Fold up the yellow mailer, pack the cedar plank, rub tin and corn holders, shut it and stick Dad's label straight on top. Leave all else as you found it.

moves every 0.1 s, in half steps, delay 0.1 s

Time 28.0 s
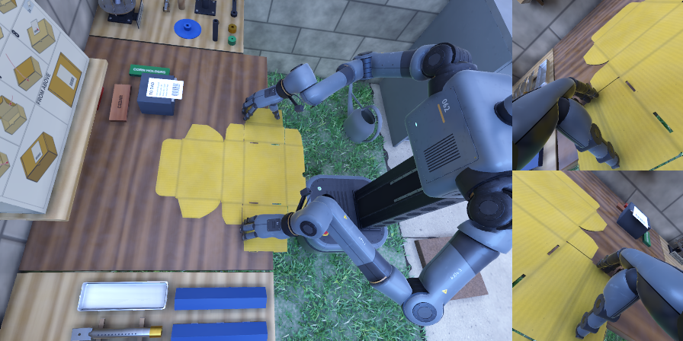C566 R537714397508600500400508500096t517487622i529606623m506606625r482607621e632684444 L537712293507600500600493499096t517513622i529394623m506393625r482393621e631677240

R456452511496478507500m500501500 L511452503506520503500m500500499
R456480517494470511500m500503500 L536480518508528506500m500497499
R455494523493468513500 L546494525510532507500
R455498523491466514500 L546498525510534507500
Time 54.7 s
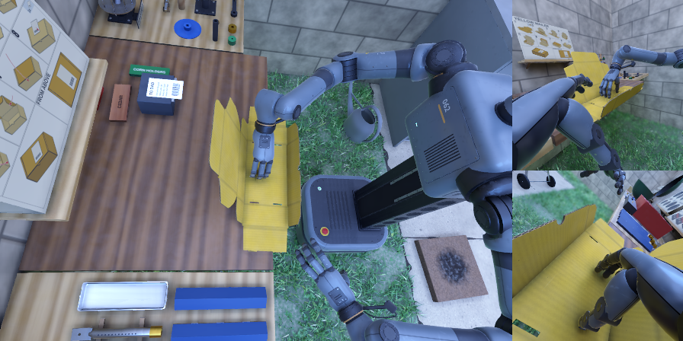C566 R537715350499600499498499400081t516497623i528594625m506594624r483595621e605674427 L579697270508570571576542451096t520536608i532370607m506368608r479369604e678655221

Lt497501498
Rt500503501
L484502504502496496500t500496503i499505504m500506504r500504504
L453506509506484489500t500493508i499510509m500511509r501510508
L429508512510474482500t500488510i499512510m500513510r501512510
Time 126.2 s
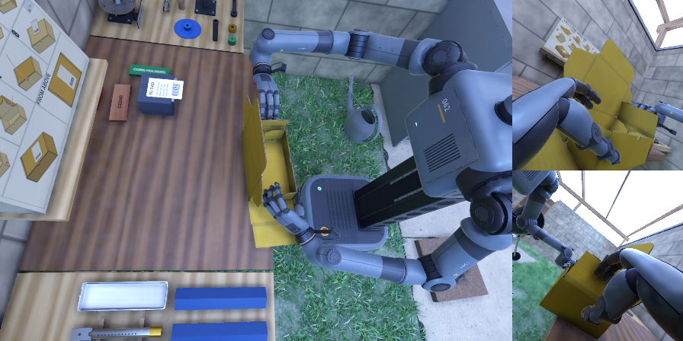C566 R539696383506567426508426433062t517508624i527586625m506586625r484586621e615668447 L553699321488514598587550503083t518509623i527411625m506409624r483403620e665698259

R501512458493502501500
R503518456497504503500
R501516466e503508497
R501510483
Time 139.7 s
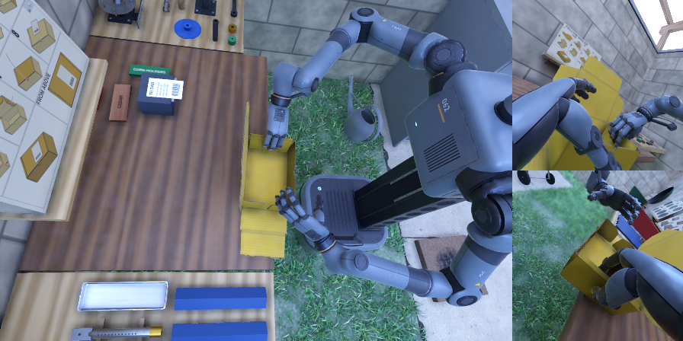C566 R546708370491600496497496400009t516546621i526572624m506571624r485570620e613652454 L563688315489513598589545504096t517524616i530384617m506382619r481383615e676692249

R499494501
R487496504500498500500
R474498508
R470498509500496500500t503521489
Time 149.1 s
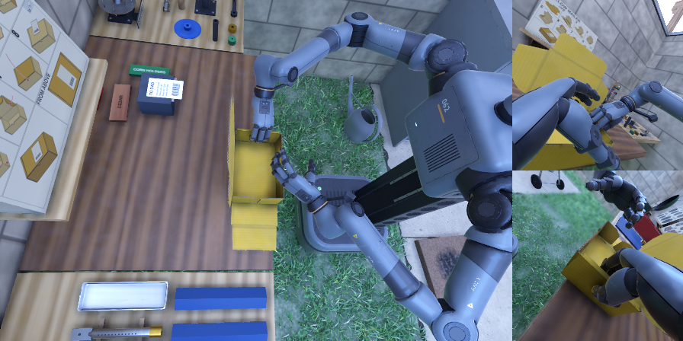C566 R534707375491600496506496400003t516548621i525568624m506567623r486566620e607653448 L557681343493521598595532500094t517514621i528404625m506403625r483405621e634660228

L507502557493486493500t500490502i499512500m500512500r501512500
L508500553495490494500t500489501i499512500m500512500r501512500
L506500533497494497500t500492500i499511500m500512500r501511500
Rt504520489i499484495r500496499 L502500511t500492499i500505500m500505500r500505500
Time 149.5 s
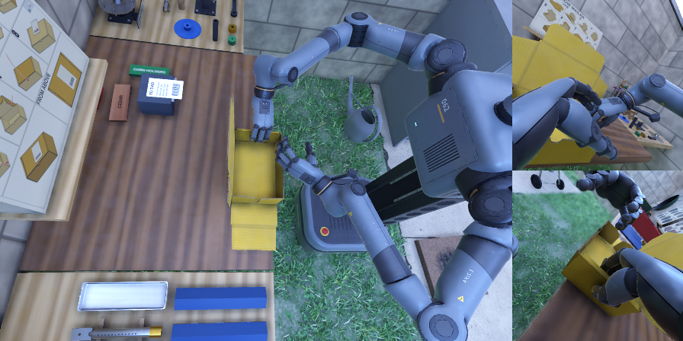C566 R534707375491600496506496400003t516548621i525568624m506567623r486566620e607653448 L558682354485524596596527508065t517500625i527419625m506418625r484419621e622656232

Lt500492499i500505500m500505500r500504500
Lt500491499
Lt500489500
Lt500498500
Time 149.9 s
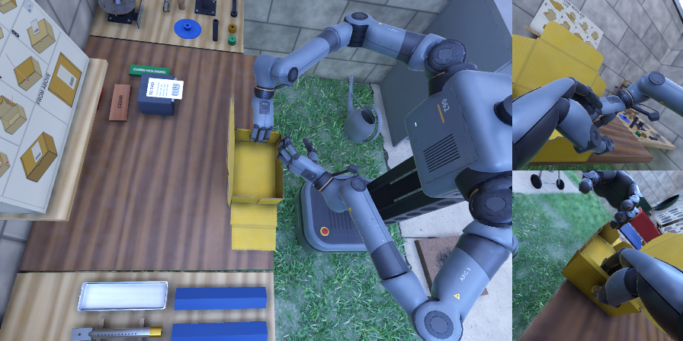C566 R534707375491600496506496400003t516548621i525568624m506567623r486566620e607653448 L558682355485524596596527509049t517490623i526425625m506425625r485425621e622656232

Lt500490499i500506499m500503499
L498500507499500499500t500498500i500499500m500499500
L490508542499498499500i500499500m500499500
L482518580499494499500t500498500
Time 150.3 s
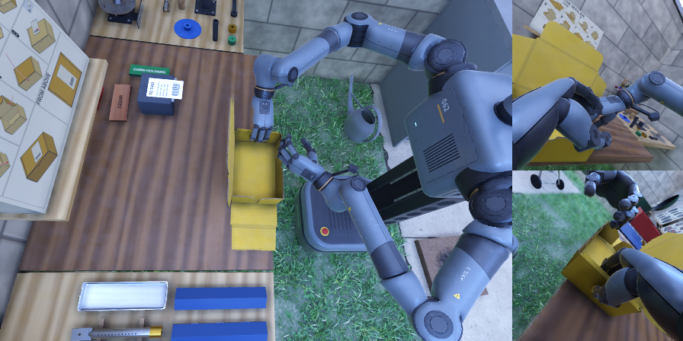C566 R534707375491600496506496400003t516548621i525568624m506567623r486566620e607653448 L558682356484525596596527509040t517483623i526427624m506426624r485425621e618657235

L481526584497492497500
L485532566497494497500
L493534534
Rt503520490i499484495m500492497r500496499 L498532510
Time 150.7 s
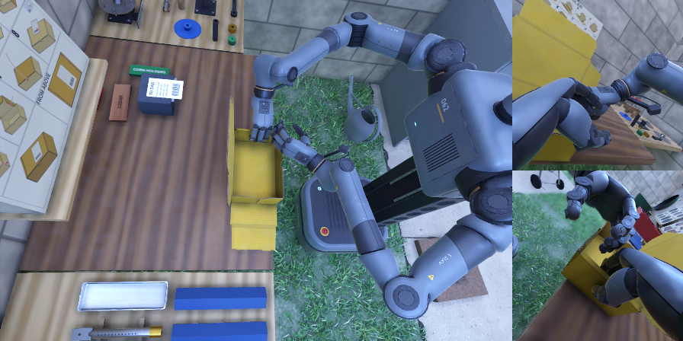C566 R533707375491600496506496400003t516548621i525568624m506567623r486566620e607653448 L554688372481526595596526512040t517482623i526425625m506426624r485425621e610665248

L500530500
L499526499
L499520499
hold
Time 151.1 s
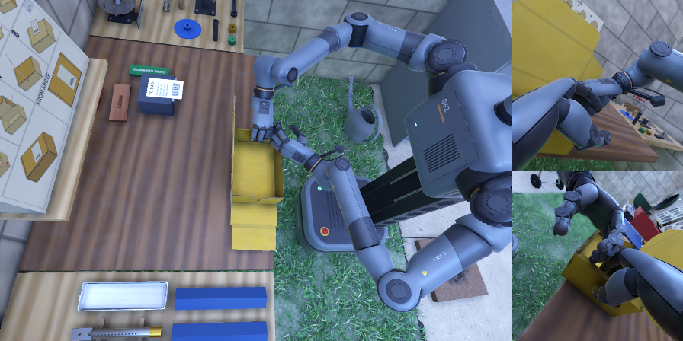C566 R534707375491600496506496400004t516547621i525567624m506567623r486566620e607653448 L554692373480525595595527512039t517481623i526425625m506426624r485425620e612668249

L499518499
hold
Lm500498500r500500501
L499520499m500498501
L496522498
L496524498r500500501
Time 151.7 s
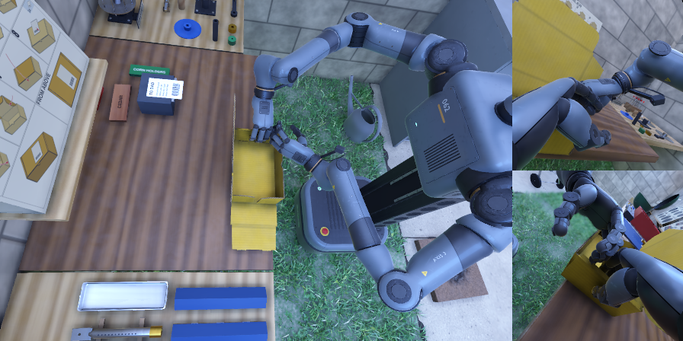C566 R534707375491600496506496400004t515547621i525567624m506567623r486566620e607653448 L554692373480525595595528512040t517481623i526425625m506425625r485425621e612668249

L496526498
hold
L497526497m500499500
hold
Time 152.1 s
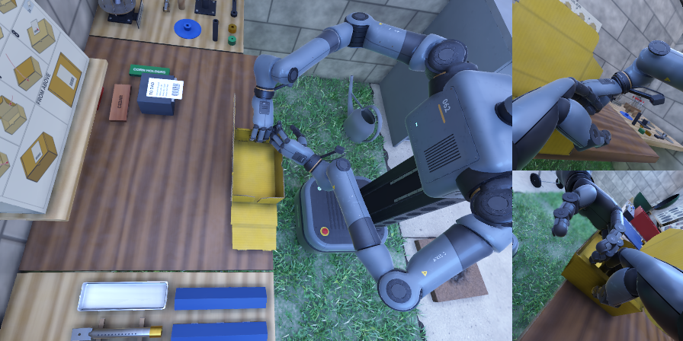C566 R534707375491600496506496400004t515547621i525567624m506567623r486566620e607653448 L554692373480525595595529512040t517481623i526425625m506425625r485425621e612669249

L496526498
Rt504519491i500486496m500494498r499497499
Rt503512495i500491497m500496499r499498500 Lm500500499
Rt503507498i500494499m500498500r499499500
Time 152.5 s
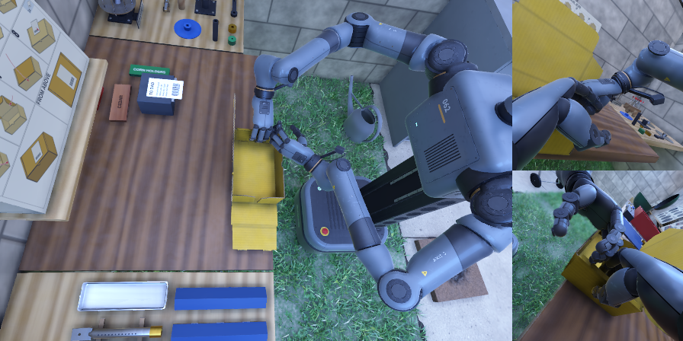C566 R534707375491599496506496400004t515547621i525567624m506567623r486566620e607653448 L554692373480525595595529512040t517481623i526425625m506424625r485425621e612669249

R500500500t503504499i501496499r499499500
Rt502503499i501497499m500499499r499499500
R501502499t502503499i500497499m500499499r499499500
Ri500498500m500499500
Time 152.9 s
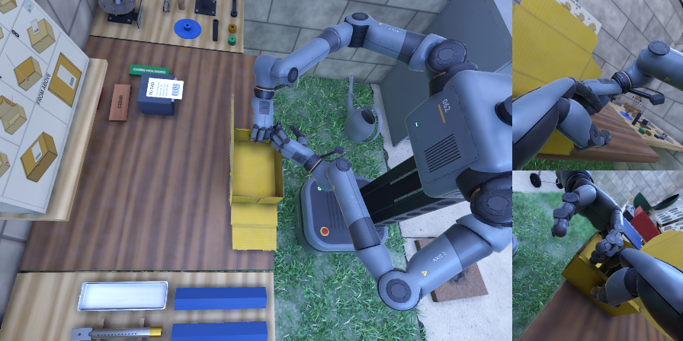C566 R534707375491599496506496400006t516545622i525568624m506567623r486566621e607653448 L554693373480525595595529512040t517481623i526425625m506425624r485423621e612669249

Rt502503499i500499500 Lr500503500
R500502500t501502499
Rt501502500i500499500m500500499 Lm500499501r500504500
Rm500501500
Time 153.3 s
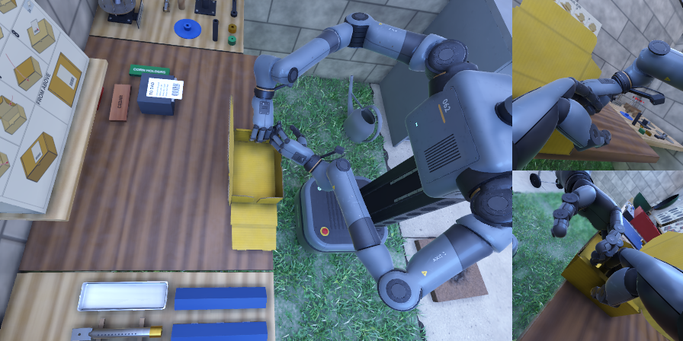C566 R534707375491599496506496400007t516544623i525568624m506567623r486566621e607653448 L554693373480525595595530512040t517481623i526425625m506425624r485423621e612669249

Rt501501500i501500500m500501500r499500500 Lr500505500
Rt500501500m500500501
R500502500m500499500
R500500500t500501499i500499500 Lr501506500
Rr500499500
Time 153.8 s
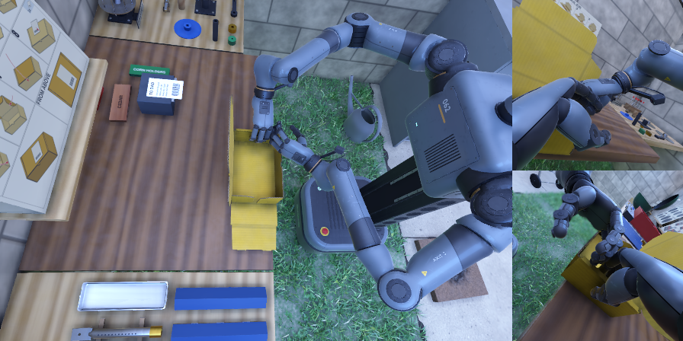C566 R534707375491600496506496400008t516544623i526569624m506568624r486567621e607653448 L554693373480525595595530513039t517481623i526425625m506425625r485423621e612669249

hold
R500500500m500499500 Lr501507499
hold
hold
Rt501496501i500501500m500499501r500498500 L500508500t499503500i500497500m500496500r500505499
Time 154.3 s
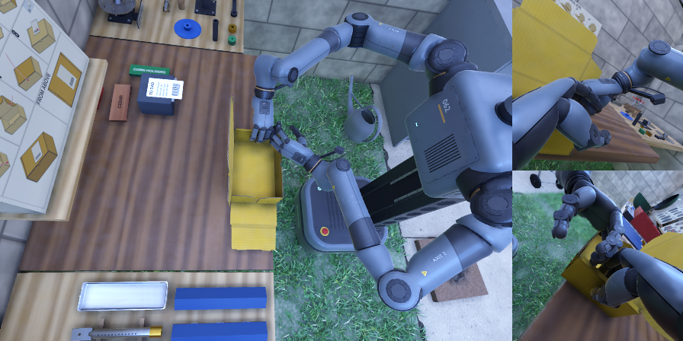C566 R534707375491600496506496400008t516543622i525568625m506568624r486566621e607653448 L554693373479525595595530513039t517481623i526425625m506426625r485423621e612669249

R500498500t501502499i500497499m500499500r500497500 L503490497t499508500i501492500m500489499r500498499
Rt503515493i499489497m500496498 L506472492t500514500i501487500m500483499r499492500
Rt504528486i499483495m500492497 L509458480502502496500t500517500i502484500m500479499r499484501
R503498500t504528485i499483495m500492497r500495498 L511460459501504501500t500518500i502483500m500474498r498481501
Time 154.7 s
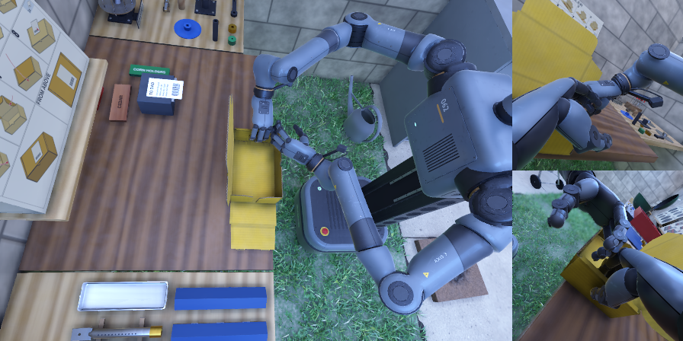C566 R533706375492600495506496400004t517545621i525566624m506566623r486564621e607653448 L556688371481526595596526512063t517493623i527413625m506414624r484417621e611663246

R506498500r500494498 L512470442503506503500t500518499i501485500m500468496r498478500
R518500499501498501500 L512478437503508503500t500518496i502483496m500476495r498482497
R533502500500496500500i499483494r500495499 L508484435503510503500t500516494i502483493m500486495r499485496
R540504501500496500500e521492522 L501492434504512504500t500519492i502481490m500491494r498481490
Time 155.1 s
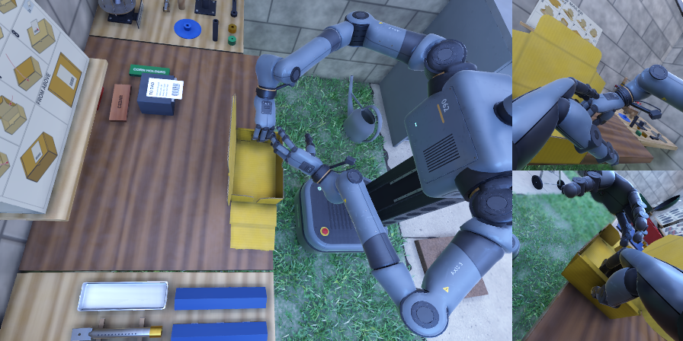C566 R537707375492600495507496400003t517546621i525566624m506565623r486563620e609652450 L558683357485525596596528508096t517515620i529392622m506382619r482393620e620657234

R540502501500496500500 L495498433505514506500t500518489i502485490m500491492r498481488
R525502501 L492500430507514507500t500516489i502487490m500488490r498481486
R507502499500498500500 L491502432507514507500i501489491m500491492
L489504436505514506500t500505495e623632538
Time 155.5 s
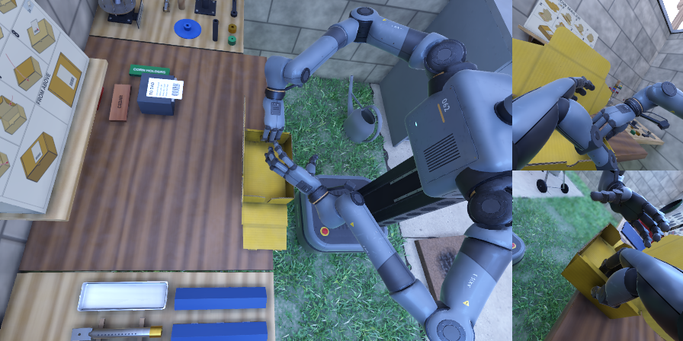C566 R543707375491600495509496400003t517545621i525566624m506565623r486563621e612651453 L557682343496520598595532498096t516535609i531374610m506370609r480371605e638665229

L488508432504510504500e614636568
L488510426504510504500
L489506430505512506500
L489504433507514507500
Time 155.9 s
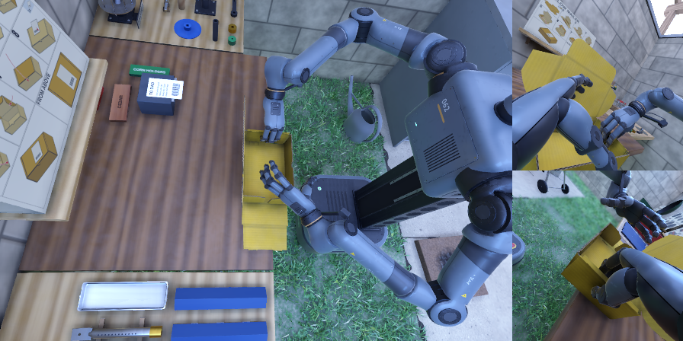C566 R543707375491600495509496401003t517545621i525566624m506565623r486563621e612651453 L554683328504518598593536490096t516537607i532370607m506369608r479369604e656687241

L489508436505516509500
L487524452505516509500
L482544473505516506500
L486538491504512504500
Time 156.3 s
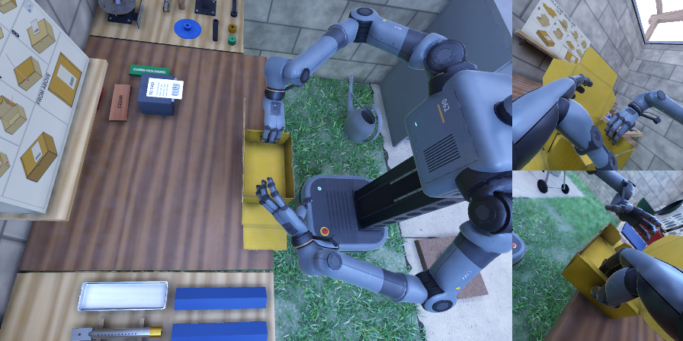C566 R543707375491600495509496401003t517545621i525566624m506565623r486563621e612651453 L551689318515514598589541481096t516536607i532370607m506369608r479369604e652692248

L494516500
hold
hold
Rt504523488i499485495m500494498 L497526500
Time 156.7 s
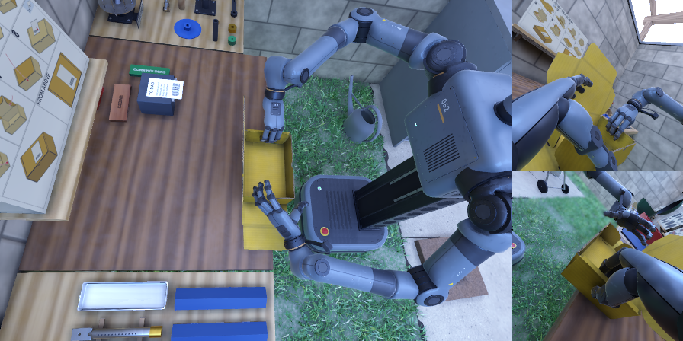C566 R543707375491600495509496401003t517545621i525566624m506565623r486563621e612651453 L551691317517514598588543479096t516536607i532370607m506369608r479369604e651692250

Rt502511495i499493498m500497499r500498499 L493548501499500499500
Rt500499500i500501500m500501500r500501500 L494544503
Rt499500500i500499500m500501500r500501500 L499532501e494502505
Rt500501500i500499500m500499500r500499500 L504526502
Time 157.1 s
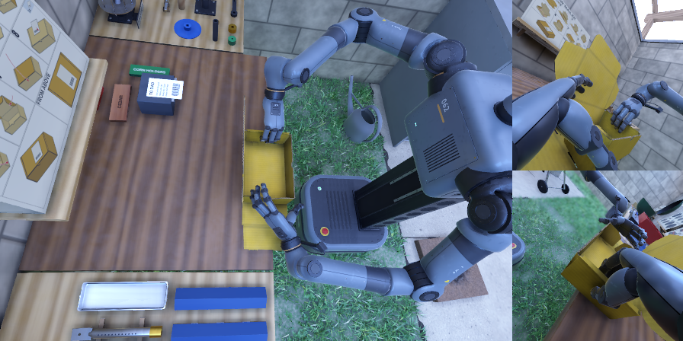C566 R543707375492600495509496401007t517544622i525567624m506566624r486564621e612651453 L550700318517514598588542479096t516536607i532370607m506369608r479369604e649694253

Rm500499500r500499500 L508522500
L507518499
L501514499r500502502
Rt500503498 Lr500503502
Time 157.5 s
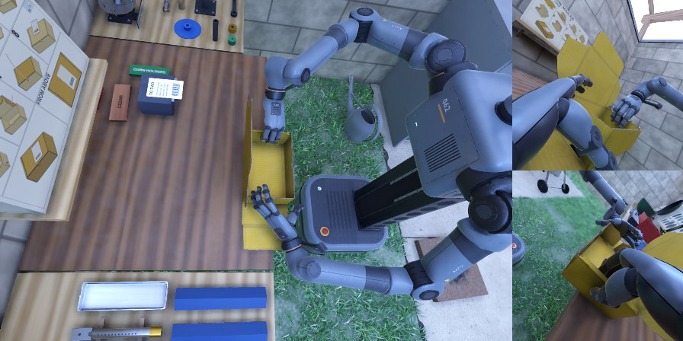C566 R543707375491600495509496401007t517543622i525567624m506566624r486564621e612651453 L551701318516515598587545479096t516536607i532370607m506369608r479367602e650694254

Rm500498499 Lr500503503
Rt500504498i500497499r500499500 Lr500504503
hold
R499502501r500498499
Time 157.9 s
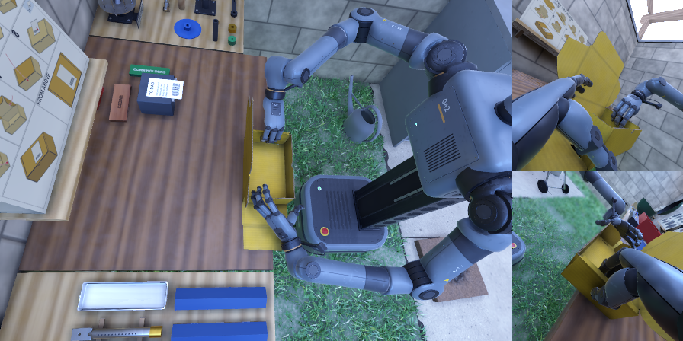C566 R543707375491600495509496401006t517544622i525567624m506566624r486564621e612651453 L551701318516515598587545479096t516536607i532370607m506369608r479368603e650695254

R497502503t500497501i500499500m500501501r500499500 Lr500504503
Rt501500500i500498500m500500501
Rt501503499i500496499m500499500r500499500
hold
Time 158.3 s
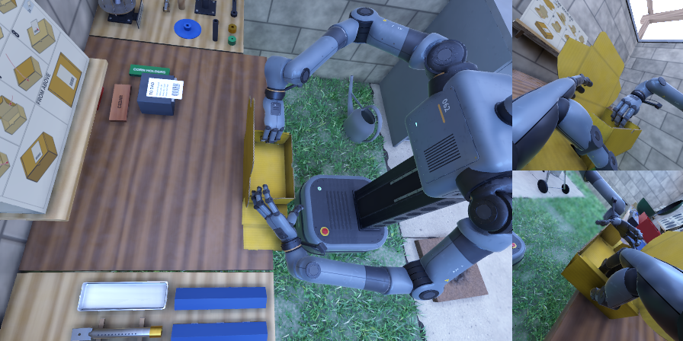C566 R543707375491600495510496401007t517543622i525567624m506566624r486564621e612651453 L551701318516515598587545479096t516536607i532370607m506369608r479369604e650695254

Rt500502499i500496499r500498499
L498510504500494492500
Rt500501500i500497500 L498512510500484492500
Rr500499500 L500514514500478492500
Rt500503499i500496499 L498514516500476492500
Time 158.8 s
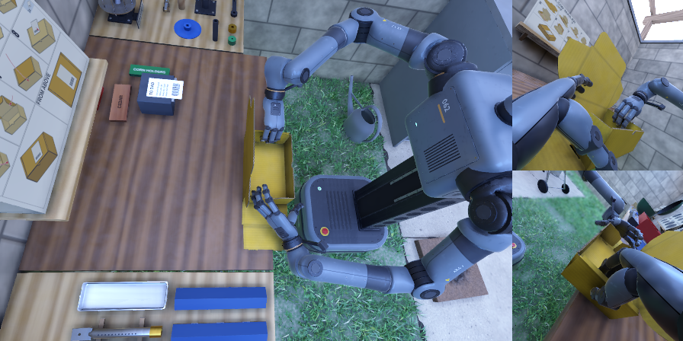C566 R543707375491600495510496401007t517543622i525567624m506566624r486563621e612652453 L551701319509515598588546485096t516536607i532370607m506369608r480369604e654696255

L498514513500480489500
Rt500501499i500497499
L497514500502496490500
Rt501500500 Lr500503501
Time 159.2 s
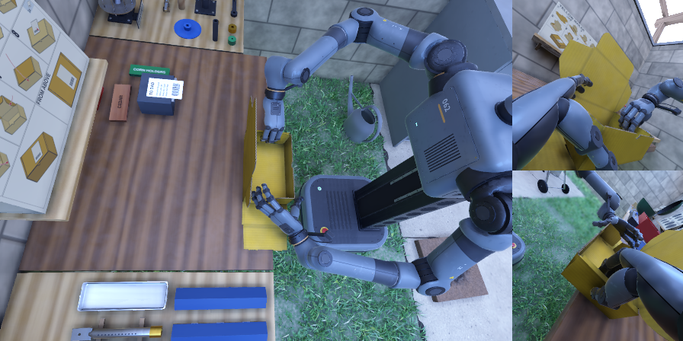C566 R543707375491599495510496401007t517543622i525567624m506566624r486564621e612652453 L551701322498515599589545495096t516536607i532370607m506369608r480369604e658697256

Rt501503500i500496500
Rt501504499i500495499m500498500
hold
Rt500502499i500496499 Lt500499500i500502502m500502501r500502502
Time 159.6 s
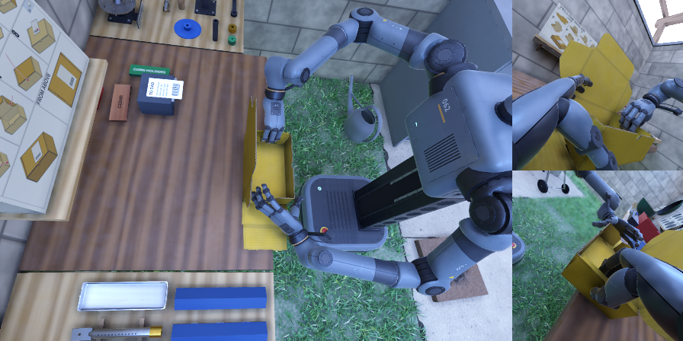C566 R543707375491599495510496401006t518544622i525567624m506566624r486564621e612652453 L550701322497515599589546495096t516536607i532370607m506369608r480370604e659697256

Rt500499501i500498500m500499500 L495512494t500494504i499508506m500507506r501507506
Rt500498501 L490510490t500491508i498513510m500512510r501511510
Rt500497501i500499500m500501500 L488510490502500493500t500488510i498513510m500512510
L489510491t500488508i499512509m500513509r501512509
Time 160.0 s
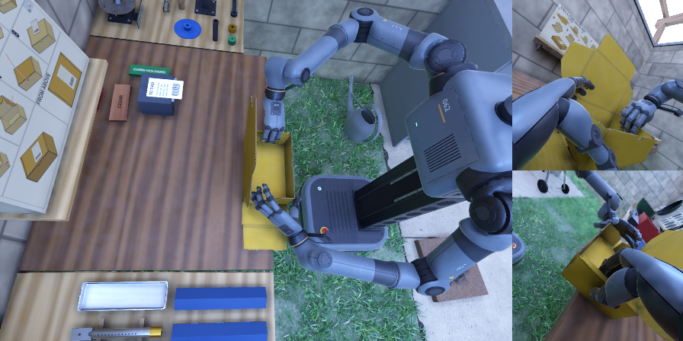C566 R543707375491599495510496401008t517542623i525567625m506566625r486564621e612651453 L549701320497515599588546495096t517528614i531381616m506379616r480376610e657697256

Rt499493501i500498500m500498500r500498500 L490510493t500490505i499512508m500513508r501513509
Rt499491501i499493500m500495500 L490510493t500497502i499513507m500513506r501514508
Ri499492500 L487510493t500507496i499508504m500513504r501514507
Ri499491499m500495499r500497499 L489510494500500492500i499506502m500505501r502516505
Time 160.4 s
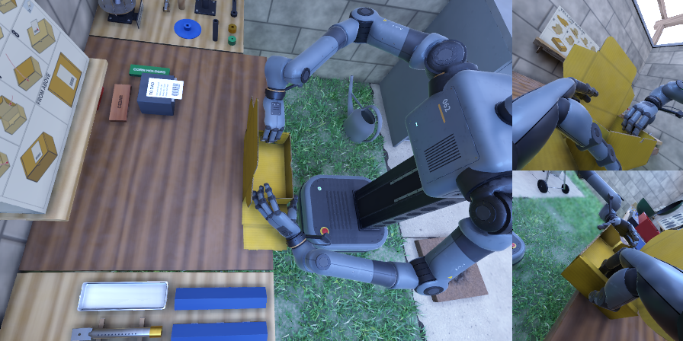C566 R543707375491599495510496401015t516534624i525566626m506564625r486563621e612651453 L548700319497514599588547496096t517524617i529395624m506394624r481385617e656697256

Ri499491498m500495499 L490510495i500504501m500505500r501514504
Ri499491498 L490510495502500493500t500495503i500504501m500501500
Ri499492498 L492510497t500492505i500504501m500502500
Rm500499500r500501500 L492510500t500491505i500504501m500502500
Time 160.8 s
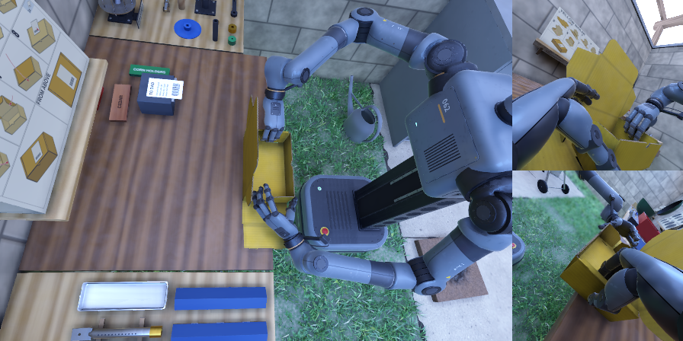C566 R543707375491599495509496401012t516532624i525561625m506561625r486561621e612652453 L546699318497514599588548495096t517526616i528400625m506398625r482393620e655697257

L492510500t500496502i500501501m500501500r501509501
Rm500501500 Lt500497501r501509501
Ri500497498 L497512500500500494500t500490503i499507500m500507500r501512501
Lt500489503r501514502
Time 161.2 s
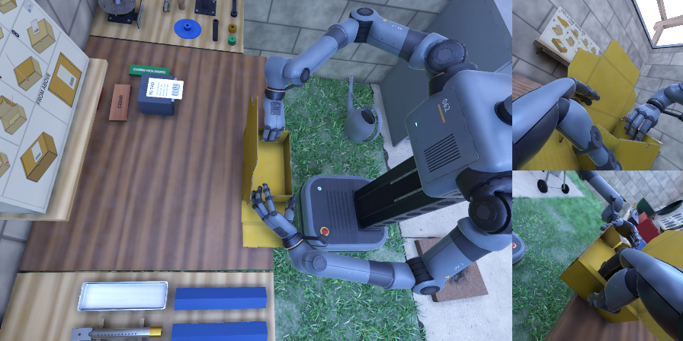C566 R543707375491600495509496401012t516532624i525560625m506561625r486562621e612651453 L545699319498514599588548495096t517522618i528403626m506400625r482397619e654697257

Lt500489503i499507500m500507500
Ri500498499 Lt500491502i500503499
Lt499491503i500502500m500502500
Rt501502500i500499500m500499500 Lt499490503i500502500
